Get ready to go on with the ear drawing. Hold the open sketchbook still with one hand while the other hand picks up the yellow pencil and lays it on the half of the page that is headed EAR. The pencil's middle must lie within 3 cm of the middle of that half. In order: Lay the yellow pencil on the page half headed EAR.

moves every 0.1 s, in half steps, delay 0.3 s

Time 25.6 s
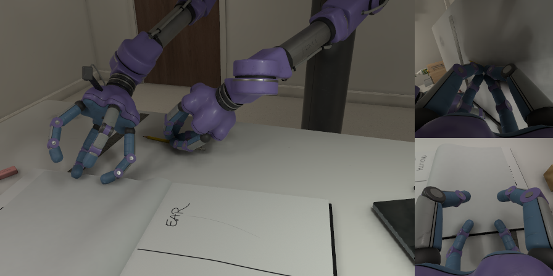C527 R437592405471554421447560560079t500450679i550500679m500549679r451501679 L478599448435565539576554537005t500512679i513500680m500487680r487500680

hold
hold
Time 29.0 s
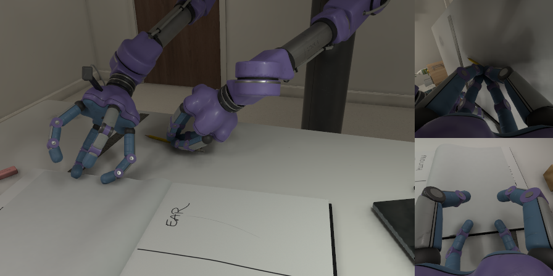C527 R437592405471554421447560560080t500450679i550500679m500550679r450500678 L480600447435564539576554537000t500509680i511499682m500489683r489500681

L590506438
L594506436
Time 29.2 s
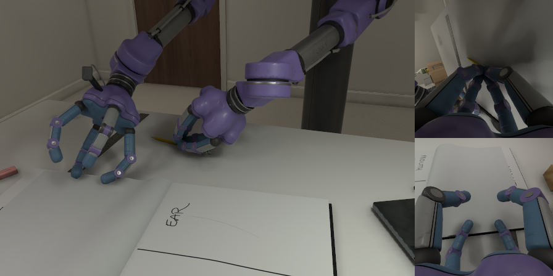C527 R437592405470554421447560560080t500450679i550500679m500550679r450500678 L485600443434565539575554537001t500509680i511499682m500489683r489499681

Rr494502501 L594506436
L593506438
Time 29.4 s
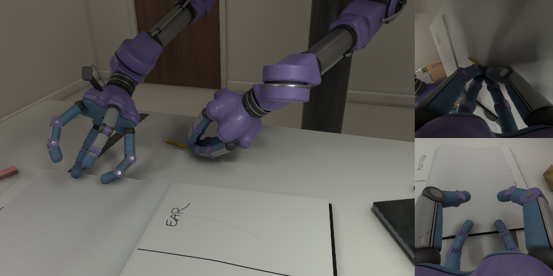C527 R437592405470554421447560560080t500450679i550500679m500550679r450500678 L493600437434565539575554537000t500509680i511499682m500489684r489500681

L585506443
L576506447
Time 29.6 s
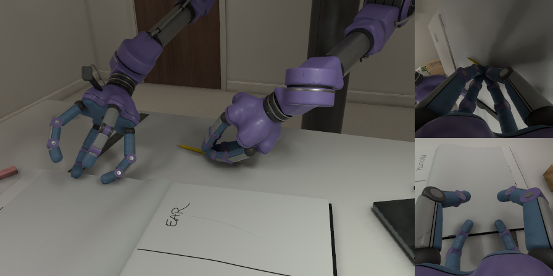C527 R437592405471554421447560560080t500450679i550500679m500550679r450500679 L503600431434565539575554537000t500509680i511499682m500489684r489500681

Rr495501501 L561504457
L548504468
